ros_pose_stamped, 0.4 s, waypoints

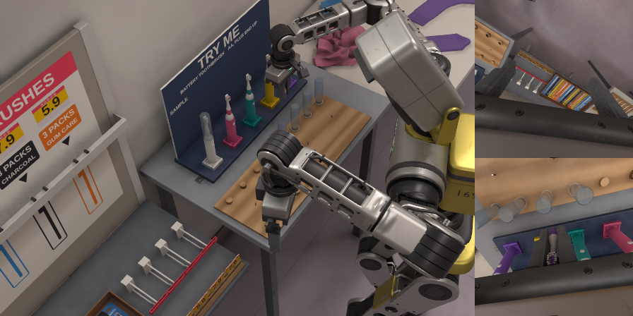R 446 -304 160, 0 1 -100, 37 93 0, 12. L 292 341 476, 0 0 -100, 0 100 0, 110. Base. Camera 114 1000 1514, 23 -59 -77, -96 -27 -8
right_pose: {position: {x: 0.4455, y: -0.3043, z: 0.1599}, orientation: {x: -0.186, y: -0.982, z: -0.003, w: 0.001}}
right_gripper: {position: 0.0124}
left_pose: {position: {x: 0.2921, y: 0.3405, z: 0.4763}, orientation: {x: 0.000, y: 1.000, z: -0.001, w: 0.000}}
left_gripper: {position: 0.1100}
base: {forward: 0.0000, left: 0.0000, turn_left: 0.000}

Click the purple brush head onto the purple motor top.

right_pose: {position: {x: 0.4673, y: -0.4201, z: 0.1789}, orientation: {x: -0.187, y: -0.982, z: 0.000, w: 0.000}}
right_gripper: {position: 0.0013}
left_pose: {position: {x: 0.2922, y: 0.3405, z: 0.4761}, orientation: {x: 0.000, y: 1.000, z: -0.001, w: 0.000}}
